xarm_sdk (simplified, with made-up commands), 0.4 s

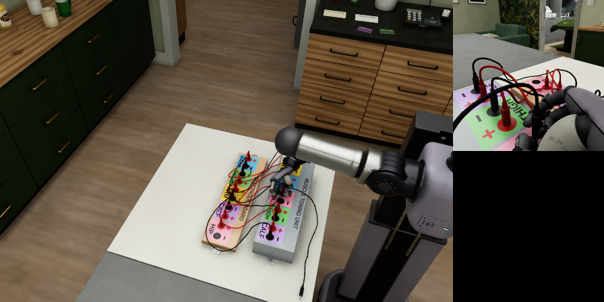R 14 -442 96, 67 38 -64, 53 -84 5, 3, tips 14 29 90, 16 51 93, 6 36 58, -8 35 52. Base. Camera 916 -309 1185, -67 -26 -69, -37 93 1
arm.set_servo_cartesian([14.0, -442.0, 96.5, 175.4, -50.3, 35.9])
arm.set_gripper_position(26)
arm.move_thumb(13.9, 28.6, 89.8)
arm.move_index(15.8, 51.2, 92.5)
arm.move_middle(5.6, 36.3, 57.5)
arm.move_ring(-8.4, 34.6, 51.8)
base.move(0.0, 0.0, 0.0)

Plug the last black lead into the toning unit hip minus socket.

arm.set_servo_cartesian([14.3, -441.3, 95.6, 175.2, -50.2, 35.8])
arm.set_gripper_position(127)
arm.move_thumb(14.7, 23.7, 90.2)
arm.move_index(13.8, 61.2, 90.5)
arm.move_middle(4.7, 36.9, 65.9)
arm.move_ring(-8.2, 34.1, 56.2)
base.move(-0.1, 0.1, 0.0)
